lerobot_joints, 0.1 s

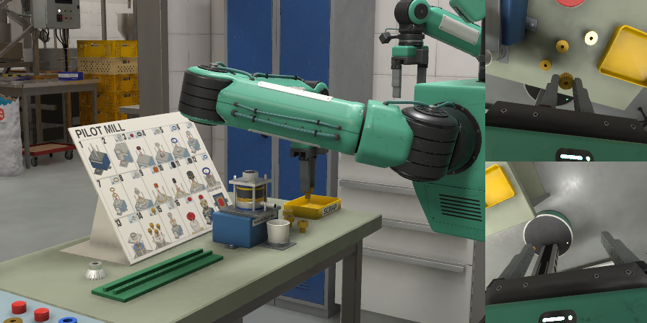R joints 123 60 -85 118 122 -110 65, 417 -285 304, 0 0 -100, 0 -100 0, 110. L joints 104 35 -96 121 101 -85 103, 454 93 104, 0 0 -100, 31 -95 0, 23. Torso joints 578. Camera -548 1366 440, 68 -71 -17, -72 -69 0
{"right_j1.pos": 122.9, "right_j2.pos": 60.2, "right_j3.pos": -85.4, "right_j4.pos": 118.4, "right_j5.pos": 121.6, "right_j6.pos": -110.1, "right_j7.pos": 64.6, "right_grip.pos": 100, "left_j1.pos": 104.1, "left_j2.pos": 34.6, "left_j3.pos": -96.4, "left_j4.pos": 121.0, "left_j5.pos": 100.9, "left_j6.pos": -85.4, "left_j7.pos": 103.2, "left_grip.pos": 21, "t1.pos": 577.9}

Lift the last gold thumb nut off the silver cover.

{"right_j1.pos": 122.9, "right_j2.pos": 60.2, "right_j3.pos": -85.4, "right_j4.pos": 118.5, "right_j5.pos": 121.6, "right_j6.pos": -110.1, "right_j7.pos": 64.7, "right_grip.pos": 100, "left_j1.pos": 100.2, "left_j2.pos": 32.7, "left_j3.pos": -98.2, "left_j4.pos": 121.0, "left_j5.pos": 96.0, "left_j6.pos": -83.2, "left_j7.pos": 97.6, "left_grip.pos": 0, "t1.pos": 577.9}
